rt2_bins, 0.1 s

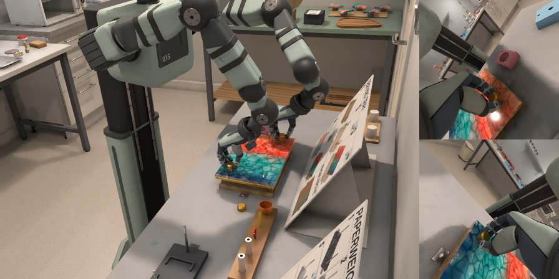R 382 -101 76, -1 0 -100, -100 -10 1, 16, tips 13 25 104, 18 54 105, 3 54 105, -10 49 102. L 437 118 76, -2 -2 -100, 100 9 -2, 16, tips 13 -24 104, 17 -54 105, 3 -53 105, -10 -48 102. Base. Camera 903 -893 700, -52 70 -49, 82 56 -7

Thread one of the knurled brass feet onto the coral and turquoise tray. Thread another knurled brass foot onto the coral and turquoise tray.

0 128 128 126 128 128 128 252 128 128 128 128 128 128 128 128 128 128 128 128 128 127 126 128 128 128 250 128 128 128 128 128 128 128 128 128 128 128 128 128 128 128
